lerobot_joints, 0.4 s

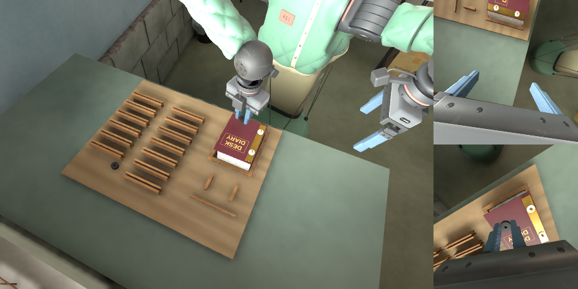R joints 124 19 -116 109 118 -69 83, 655 71 947, 0 0 -100, 9 100 0, 21. L joints 129 71 -106 119 -63 90 -30, 605 356 1075, 5 -24 -97, -98 -19 0, 110. Torso joints 494. Base. Camera 1087 260 1530, -45 -29 -85, -57 82 2
{"right_j1.pos": 124.2, "right_j2.pos": 18.9, "right_j3.pos": -115.7, "right_j4.pos": 109.2, "right_j5.pos": 117.6, "right_j6.pos": -68.7, "right_j7.pos": 82.6, "right_grip.pos": 19, "left_j1.pos": 129.0, "left_j2.pos": 71.3, "left_j3.pos": -106.4, "left_j4.pos": 119.5, "left_j5.pos": -62.5, "left_j6.pos": 89.7, "left_j7.pos": -30.1, "left_grip.pos": 100, "t1.pos": 494.3, "forward.pos": 0.0, "left.pos": 0.0, "turn_left.pos": 0.0}

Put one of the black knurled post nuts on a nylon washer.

{"right_j1.pos": 122.9, "right_j2.pos": 13.2, "right_j3.pos": -113.9, "right_j4.pos": 104.8, "right_j5.pos": 118.6, "right_j6.pos": -68.7, "right_j7.pos": 84.4, "right_grip.pos": 0, "left_j1.pos": 129.1, "left_j2.pos": 71.2, "left_j3.pos": -106.4, "left_j4.pos": 119.5, "left_j5.pos": -62.5, "left_j6.pos": 89.7, "left_j7.pos": -29.9, "left_grip.pos": 100, "t1.pos": 493.6, "forward.pos": -0.1, "left.pos": 0.0, "turn_left.pos": 0.0}
